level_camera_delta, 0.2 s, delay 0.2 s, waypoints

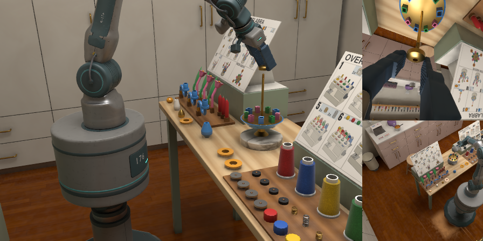R 263 284 1249, 47 82 32, -43 -11 90, 34. Base. Camera 1330, -2 36 93, 100 5 0

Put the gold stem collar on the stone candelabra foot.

R503502500500501500492 B500500500
